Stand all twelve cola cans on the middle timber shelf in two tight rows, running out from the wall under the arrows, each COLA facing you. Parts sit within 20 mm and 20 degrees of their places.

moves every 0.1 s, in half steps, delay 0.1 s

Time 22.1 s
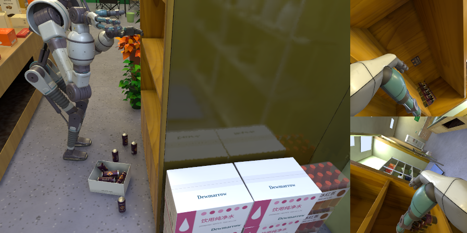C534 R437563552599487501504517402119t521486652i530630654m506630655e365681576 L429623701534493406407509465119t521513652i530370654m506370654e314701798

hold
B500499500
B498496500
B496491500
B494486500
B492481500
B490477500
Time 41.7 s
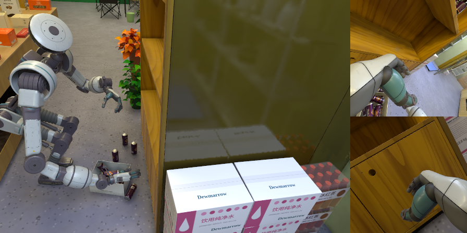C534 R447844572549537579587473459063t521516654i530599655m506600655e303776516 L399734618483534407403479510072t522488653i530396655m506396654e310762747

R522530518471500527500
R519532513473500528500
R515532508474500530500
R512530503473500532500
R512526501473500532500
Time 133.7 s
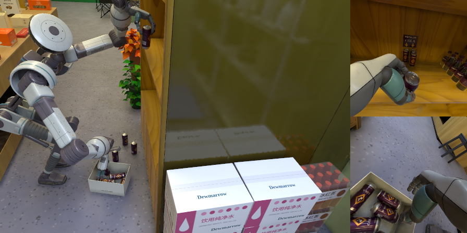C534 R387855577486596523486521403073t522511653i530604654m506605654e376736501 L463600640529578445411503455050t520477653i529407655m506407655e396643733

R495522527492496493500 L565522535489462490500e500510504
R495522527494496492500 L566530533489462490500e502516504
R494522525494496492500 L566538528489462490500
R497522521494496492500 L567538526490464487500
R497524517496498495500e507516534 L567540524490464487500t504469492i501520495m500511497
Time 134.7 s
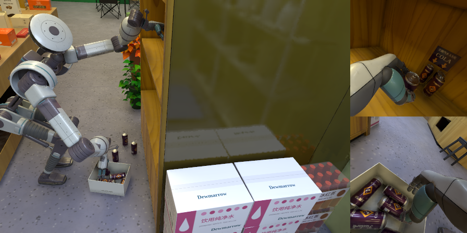C534 R386868586495599512493512401073t522511653i530604654m506605654e378747518 L501615656573558464455500411050t520478653i531408654m506407654e400654729

R500520500 L564510514
R500518500 L555504514
R500512500 L539498508e507492486
R498508501 L527496505e503492492
hold
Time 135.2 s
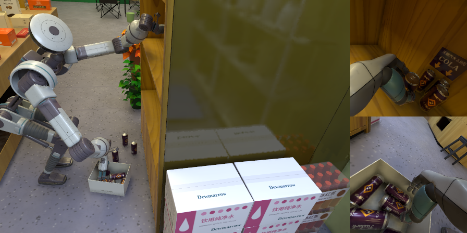C534 R386873587495599513493512401073t522511653i530604654m506605654e377749520 L515618660575556466459499409050t520478653i531408654m506407654e402655725

L503496501
hold
Lt505469493i499519496
hold
L499498498500498500500
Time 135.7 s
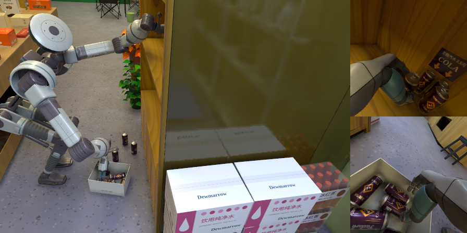C534 R385873587495599513493512401073t522511653i530604654m506605654e377749520 L517617660575556466459500409050t521478653i530408654m506407654e402654724

R502500499500502500500t500504500i500495501m500497500
R503500501500506500500t500505500m500495500
R505502502498512501500t500505500 L498498501
R508502503498518501500m500499500
R510502502496524502500t500510499i499494499m500497499
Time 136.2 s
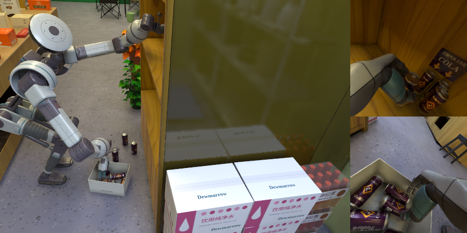C534 R386873587495599512487512402064t522516653i530600655m506601654e377750521 L517617660576556466460500408050t521478653i530408655m505407654e402654724

R512502501495530503500t500499500i500499500m499500500
R513502505495536503500t500499500i500501500m500499500
R515504504495540503500
R515504504497540504500
R516504506497540504500
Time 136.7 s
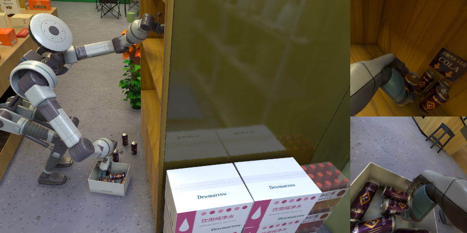C534 R390874588497599510458507409061t522517653i530599655m506600654e375753524 L517617660576556466460500408050t521478653i530408655m505407654e402654724

R517504508497540504500
R515506508495540504500
R514506507498540505500
R515506508498540505500
R517508508498540505500
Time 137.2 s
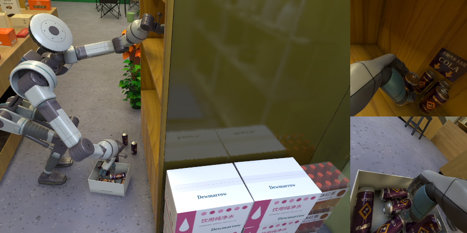C534 R393876589496600509429503430062t522517653i530599655m506600654e373756527 L517617660576556466460500408050t521478653i530408655m505407654e402654724

R514508511498540505500
R513508509501540506500
R516506510501540506500
R515506508501540506500
R514506511502540508500
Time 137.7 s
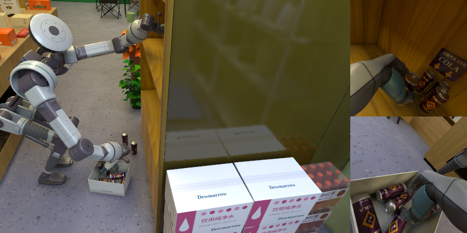C534 R397877592494599510410499456062t522517653i530599655m506600654e372758530 L517617660576556466460500408050t521478653i530408655m505407654e402654724

R511506510502540508500
R514506511502540508500
R512506512502540508500
R511504510502540508500
R511502508502540508500
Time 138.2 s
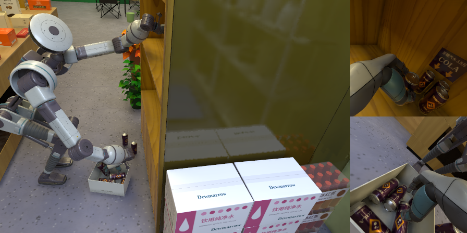C534 R400879595491599513401492490062t522517653i530599655m506600654e370761532 L517617660576556466460500408050t521478653i530408655m505407654e402654724

R512500507503540507500
R512500507503538507500
R510500506502538508500
R510498506502540508500
R509494505501542506500
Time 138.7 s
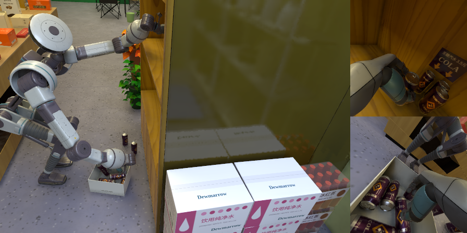C534 R403879597489598518404484525062t522517653i530599655m506600654e366763532 L517617660576556466460500408050t521478653i530408655m505407654e402654724

R508492503503540505500
R506492504503540505500
R508490503501540506500
R505490502500540504500
R505488502502540504500
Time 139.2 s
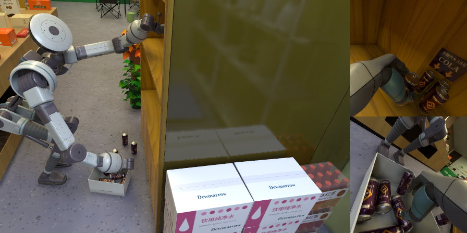C534 R405877598490597523420479557062t522517653i530599655m506600654e360764525 L517617660576556466460500409050t521478653i530408655m505407654e402654724

R502490499502542504500
R503488501501542506500
R501490502501540506500
R499492503501538506500
R499494503501538506500
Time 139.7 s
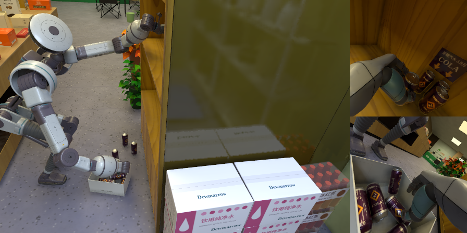C534 R406874599494597525447476581062t522517653i530599655m506599654e351765516 L517617660576556466460500409050t521478653i530408655m505407654e402654724

R497494504501534506500
R498496505500528504500
R499498503501522502500
R498500501501516502500
R496500502501508502500
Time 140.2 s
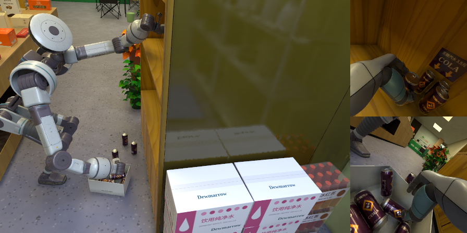C534 R406873600497596526472474592062t522517653i530599655m506600654e343765511 L517617660576556466460500409050t521478653i530408655m505407654e402654724

hold
hold
hold
R499508498 L510500498501500502500
R496518497 L522502496501502506500
R493534494500498500500 L540506492502502508500
